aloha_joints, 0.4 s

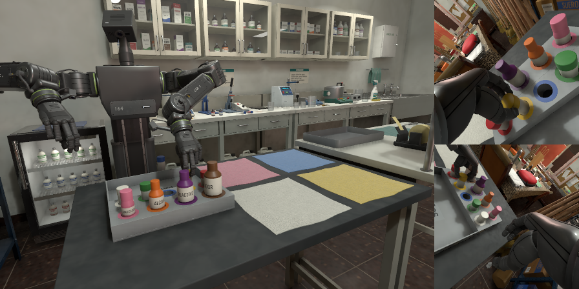R joints 99 58 -99 103 80 -53 25, 570 -221 190, 0 1 -100, 91 42 0, 41, tips 12 12 105, 20 66 105, 5 66 105, -9 34 56, -18 33 50. L joints 96 18 -116 77 62 -52 76, 651 65 91, 1 2 -100, -100 0 -1, 23, tips 13 -21 104, 20 -56 105, 5 -56 105, -8 -36 47, -18 -35 43. Torso joints 715. Base. Camera 1284 -128 327, -88 41 -23, 43 90 -4
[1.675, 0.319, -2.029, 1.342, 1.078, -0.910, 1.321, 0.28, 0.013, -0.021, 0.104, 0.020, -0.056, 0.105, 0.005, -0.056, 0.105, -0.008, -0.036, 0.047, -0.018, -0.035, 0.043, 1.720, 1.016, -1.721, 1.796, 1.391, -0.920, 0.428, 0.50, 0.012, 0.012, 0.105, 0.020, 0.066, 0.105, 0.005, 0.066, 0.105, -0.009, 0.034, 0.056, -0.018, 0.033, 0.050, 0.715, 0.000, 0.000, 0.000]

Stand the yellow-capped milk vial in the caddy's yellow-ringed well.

[1.659, 0.308, -2.051, 1.329, 1.062, -0.886, 1.343, 0.10, 0.015, -0.039, 0.099, 0.019, -0.047, 0.102, 0.005, -0.047, 0.101, -0.008, -0.035, 0.047, -0.018, -0.035, 0.043, 1.719, 1.016, -1.721, 1.796, 1.391, -0.920, 0.428, 0.50, 0.012, 0.012, 0.105, 0.020, 0.066, 0.105, 0.005, 0.066, 0.105, -0.009, 0.034, 0.055, -0.018, 0.033, 0.049, 0.715, 0.000, 0.000, 0.000]
